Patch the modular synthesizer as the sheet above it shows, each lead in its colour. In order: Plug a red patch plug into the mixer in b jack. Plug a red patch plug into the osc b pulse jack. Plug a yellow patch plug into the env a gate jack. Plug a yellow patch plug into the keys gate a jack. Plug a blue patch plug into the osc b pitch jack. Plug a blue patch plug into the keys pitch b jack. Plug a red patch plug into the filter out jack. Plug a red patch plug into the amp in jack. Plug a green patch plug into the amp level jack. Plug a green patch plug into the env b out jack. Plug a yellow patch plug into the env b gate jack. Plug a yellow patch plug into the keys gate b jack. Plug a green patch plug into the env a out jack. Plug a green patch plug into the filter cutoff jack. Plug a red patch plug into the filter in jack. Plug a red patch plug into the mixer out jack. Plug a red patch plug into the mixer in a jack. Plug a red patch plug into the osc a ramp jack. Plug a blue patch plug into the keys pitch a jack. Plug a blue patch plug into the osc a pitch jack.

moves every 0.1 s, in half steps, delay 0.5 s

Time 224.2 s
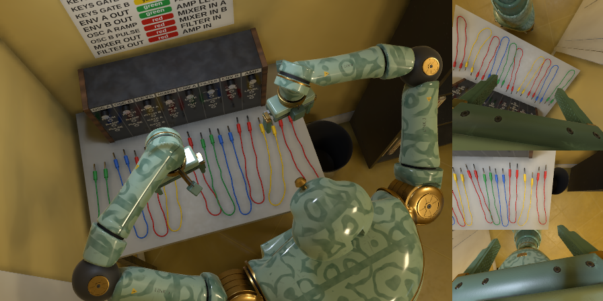C569 R522760367500600500589500545110e593713376 L452758327499600500411500454110e419716263

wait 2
L497504503501504502500
L492512509501512504500
L487520517503520508500e497506510
L481528524506526511500e498508511
R501498497 L474536530506534513500e496512514
L470542536506542517500e495516516
L467548541505552520500e494518521
L467554545504560524500e493522523
L464556548505566528500e494526525
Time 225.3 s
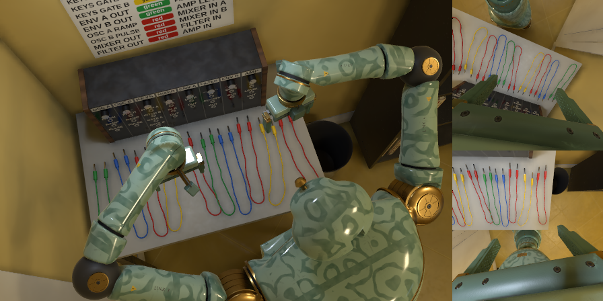C569 R522760368500600500589500545110e593713377 L449762330495600502406496466110e418717265

L464560550502572531500e491530524
L465562552501580534500e492536526
L470564555498586537500e492538526
L476564555495590542500e494536525
L485560554494592544500e493540523
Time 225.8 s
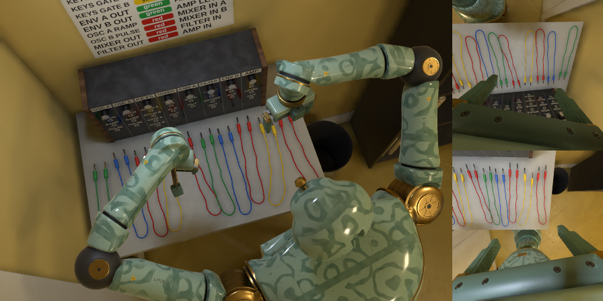C569 R522760367500600500589500545110e593713376 L440775341480597512403478512110e417722270

L493558553493596547500e495540523
L502556550491596548500e493540517
Re502500499 L511554545490594550500e496542518
L519552542492590549500
L527548537492588549500
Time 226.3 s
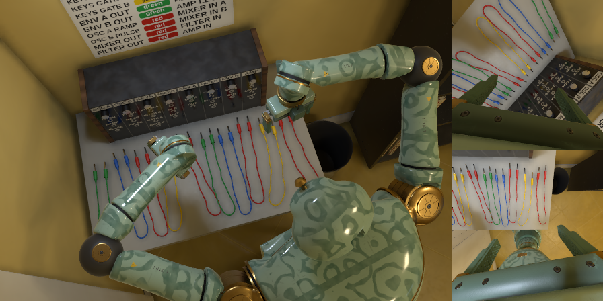C569 R522760367500600500589500545110e593713376 L433792355464588530451454574110e415732278

L534544531492584549500
L538538523493576547500
L538534519495568542500e498534505
L537530515498560537500e499536504
L534524512498550532500e499530503
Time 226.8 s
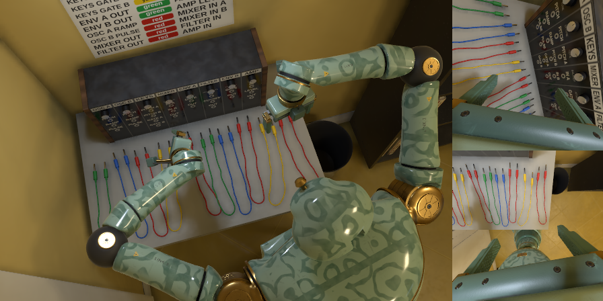C569 R522760367500600500589500545110e593713376 L436806367463576554540461583110e414742283

L530518507498540526500e498522501
R502500499 L525514504501532521500
L517510500500520513500
L508502499500510506500
L504500499
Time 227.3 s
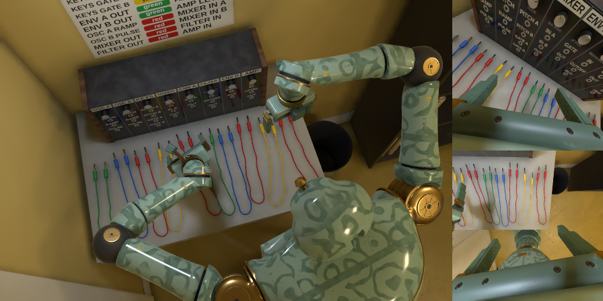C569 R522760367500600500589500545110e593713376 L445815372473567569589490545110e414750285

hold
hold
hold
R510508503500502500500 L500518500500500500460
R520518510500506500500 L500544500500500500460
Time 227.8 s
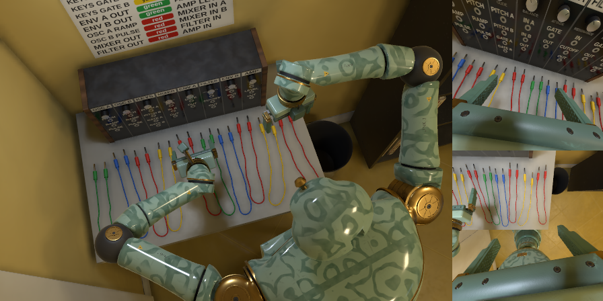C569 R522760367500600500589500545110e593713376 L449817373478564573596500529110e414752285

R537532521500510500500 L499576498500500500460
R550544527500514500500 L499592498500500500460
R560556534500516500500 L501584497500500500460
R568562538500518500500 L502560499502500499488
R571564539500520500500 L502530499
R571564539500520500500 L501510497
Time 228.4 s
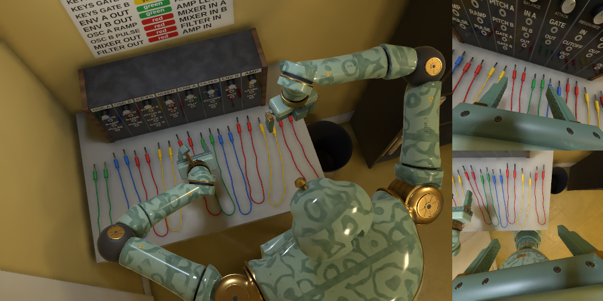C569 R526764370500600500591500542110e598715378 L449826373477564573596500529064e415758287

R570562537500520500500 L499500498
R570564537501520497500
R571564539501520497500
R571564539502518499500
R571562539500518500500
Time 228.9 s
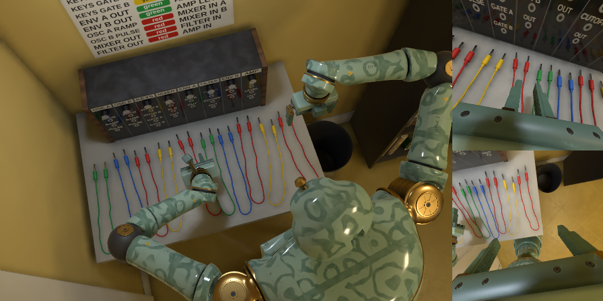C569 R543780380499600500597501526110e615726380 L449840373478564574596500529023e417767288

R571564539500520500500
R569564540502520499500
R569564540501520497500
R569562540501518497500
R571564539500518500500
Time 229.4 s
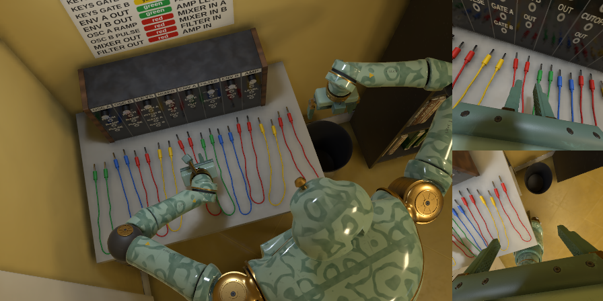C569 R561797390500600500600501509110e632738376 L449840373478564574596500529023e417767288

R571564539500520500500
R570562537502520499500
R563558536502518499500
R555550532502516499500
R542538524502512499500
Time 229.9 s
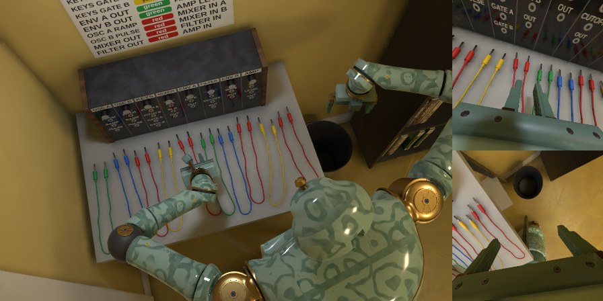C569 R579814400500600500600500492110e643747370 L449840373478564574596500529023e417767288

R527524516502508499500
R513510506
hold
R500498500500500500500
hold
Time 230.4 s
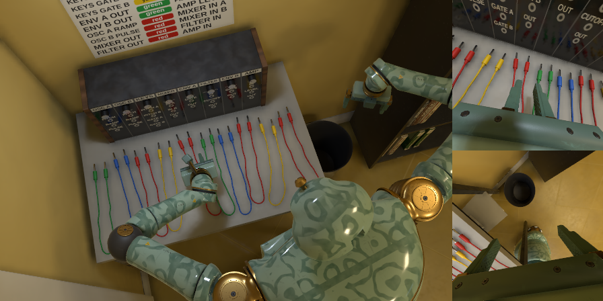C569 R594828409500600500597500476110e648753366 L449840373478564574596500529023e417767288

hold
L498504507
L493512515
L488522527
L484530539
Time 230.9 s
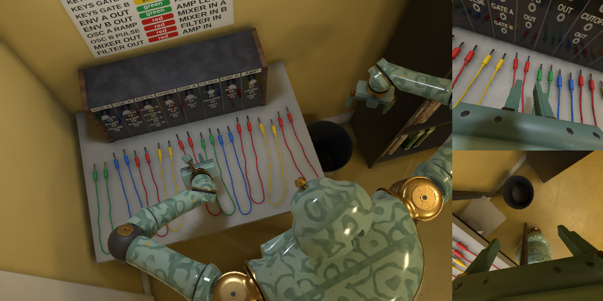C569 R596830410500600500597500475110e649753366 L449840373478564574596500529023e417767288

L481534549
L481534551
L481532551
L485530548
L488528538498502501500
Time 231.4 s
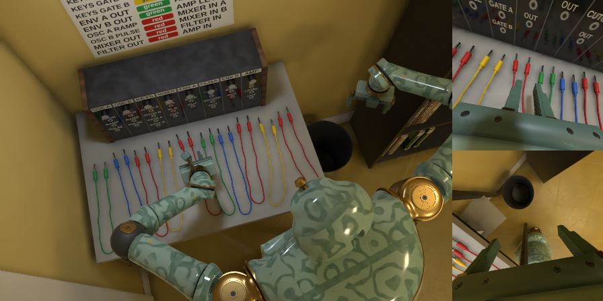C569 R596829410500600500597500475110e649753366 L447844379478564574596500529023e419769292

L489526531
L492524520500500500500
L497518510
L499510503
L500506500
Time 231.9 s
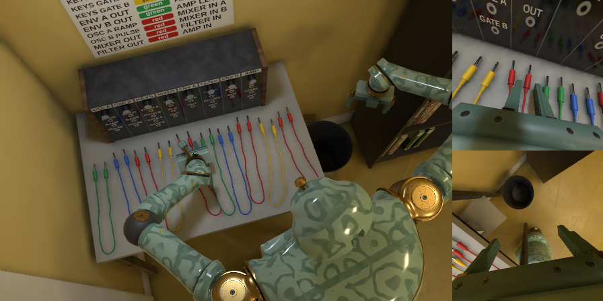C569 R596829410500600500597500475110e649753366 L443852391478564574596500529023e426774300

hold
hold
L500504500
L500502500499500498477
hold
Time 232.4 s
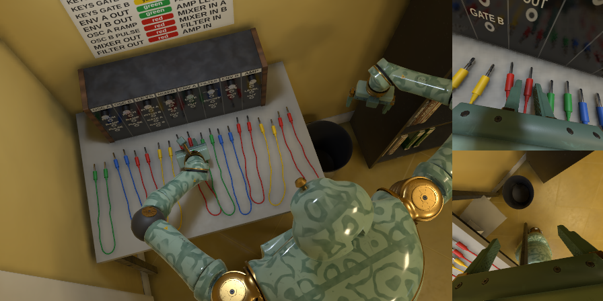C569 R596829410500600500597500475110e649753366 L442856394478564574596500529023e428777302

hold
hold
L502500499
L504494494
L505484490
L504466482
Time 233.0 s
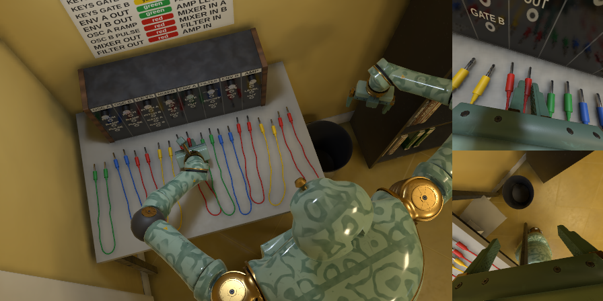C569 R596829410500600500597500475110e649753366 L441856394478564574596500529012e428776302

L500450477500502500500e476460485
L495434480500504500500
L487420487500504500500
L481414494500506500500
L477416501500506500500
L479430512500506500500
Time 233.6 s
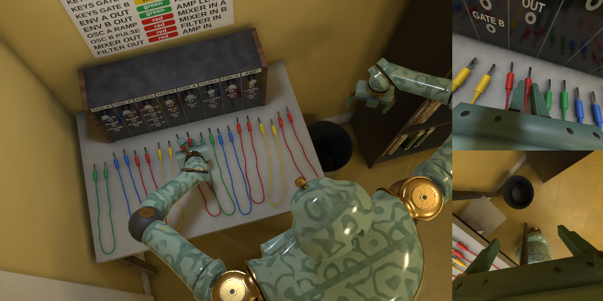C569 R596830410500600500597500475110e649753366 L442851392478564574596500529012e425772299

L483448518500504500500
L488472519
L493488515
L496496508
L499498503
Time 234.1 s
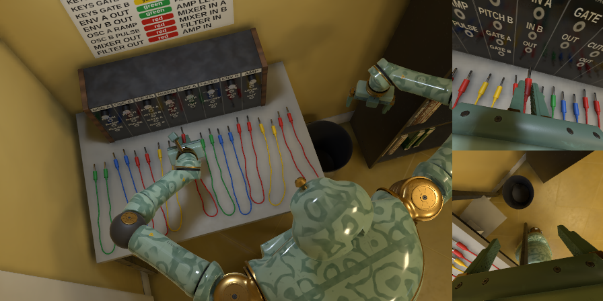C569 R596829410500600500597500475110e649753366 L438831390482564575597500524012e419756294

hold
hold
L499500503
L497500510500502500500
L493500517
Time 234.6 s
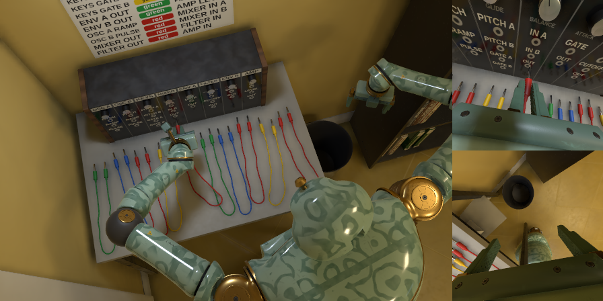C569 R596830410500600500597500475110e649753366 L436826394482564575597500523012e420753295

L489500525
L491500529
L491498530
L490498533
L489498536
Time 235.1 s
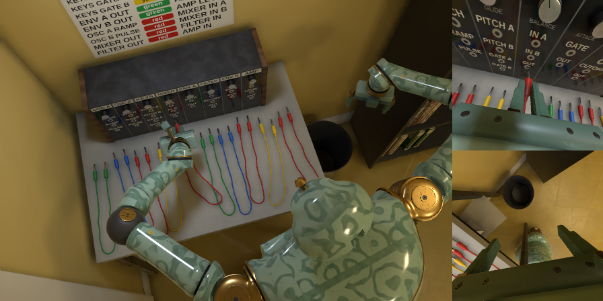C569 R596829410500600500597500475110e649753366 L435826396483564575597500522012e421753297

L490500539
L489498542503500501500e519516523
L488500540
L490500533
L491500524
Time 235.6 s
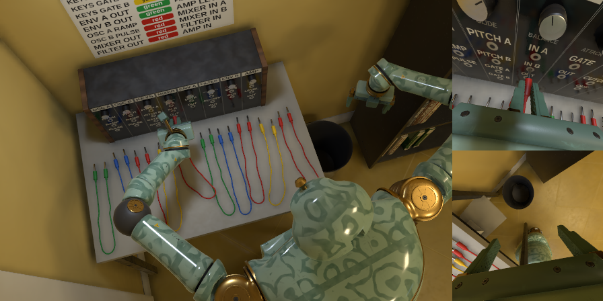C569 R596829410500600500597500475110e649753366 L432826403483565575598499522012e425753303

hold
hold
L495500516
L498500505
L500500494
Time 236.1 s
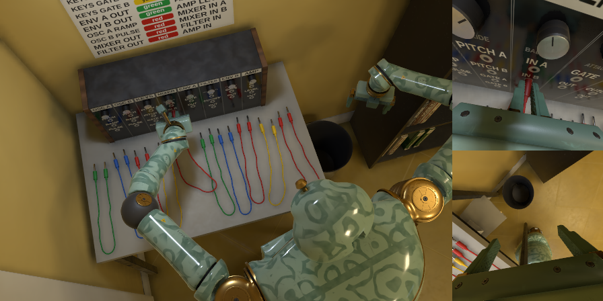C569 R596829410500600500597500475110e649753366 L431826408483565574598499522012e428754306

L502500493
L504500492
hold
hold
L502500493500500500511
hold
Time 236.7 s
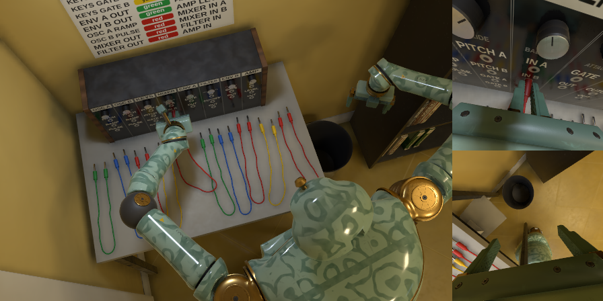C569 R596830411500600500597500475110e649753366 L431826408483564575597500522012e426754305

L502498493
hold
hold
L502494495
L504484486
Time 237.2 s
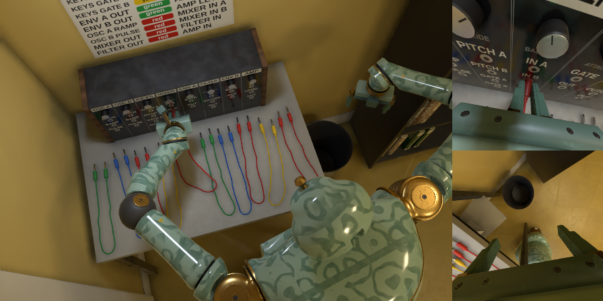C569 R596830410500600500597500475110e649753366 L431826408483564575597500522023e426754305

L506472475
L510464461
L515466444
L519472432500496500500
L524492422500492500500
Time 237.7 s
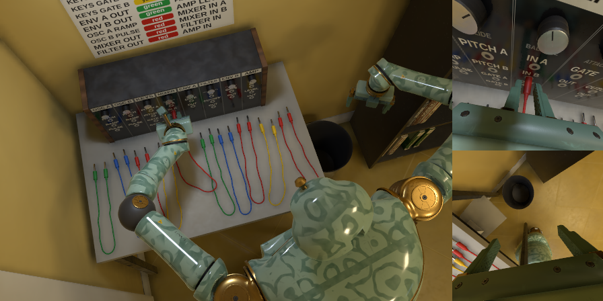C569 R596830410500600500597500475110e649753366 L432825406483564575597500522023e425754303

L528510416500490500500
L532528413500486500500
L532534415500484500500
L532540419500484500500
L526540428500486500500
